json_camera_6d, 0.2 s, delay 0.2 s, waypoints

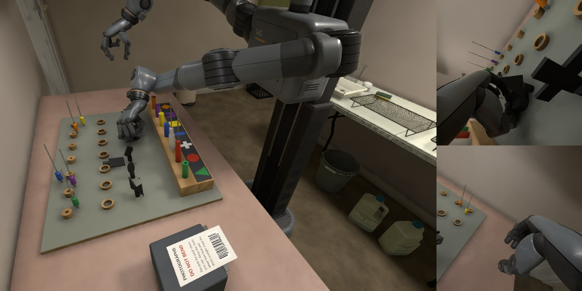R -391 -351 872, -10 79 61, -94 13 -32, 35, tips 17 21 124, 26 73 125, 6 72 125, -13 40 67. L -283 -16 768, 23 92 32, 46 -39 80, 1, tips 17 -32 107, 25 -55 109, 6 -44 69, -13 -41 61. Base. Camera 1315, 10 -79 -60
{"right": {"position": [-0.391, -0.351, 0.872], "rotation": [0.330, 0.600, -0.729, -0.939, 0.130, -0.317], "gripper": 0.035, "thumb": [0.017, 0.021, 0.124], "index": [0.026, 0.073, 0.125], "middle": [0.006, 0.072, 0.125], "ring": [-0.013, 0.040, 0.067]}, "left": {"position": [-0.283, -0.016, 0.768], "rotation": [-0.860, 0.038, 0.509, 0.457, -0.387, 0.801], "gripper": 0.001, "thumb": [0.017, -0.032, 0.107], "index": [0.025, -0.055, 0.109], "middle": [0.006, -0.044, 0.069], "ring": [-0.013, -0.041, 0.061]}, "base": [0.000, 0.000, 0.000]}

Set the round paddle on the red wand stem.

{"right": {"position": [-0.391, -0.351, 0.871], "rotation": [0.326, 0.602, -0.729, -0.941, 0.131, -0.313], "gripper": 0.035, "thumb": [0.017, 0.021, 0.124], "index": [0.026, 0.073, 0.125], "middle": [0.006, 0.072, 0.125], "ring": [-0.013, 0.040, 0.066]}, "left": {"position": [-0.278, -0.014, 0.762], "rotation": [-0.856, 0.029, 0.517, 0.469, -0.379, 0.798], "gripper": 0.000, "thumb": [0.018, -0.035, 0.106], "index": [0.025, -0.053, 0.108], "middle": [0.006, -0.044, 0.070], "ring": [-0.013, -0.041, 0.061]}, "base": [0.000, 0.000, 0.001]}
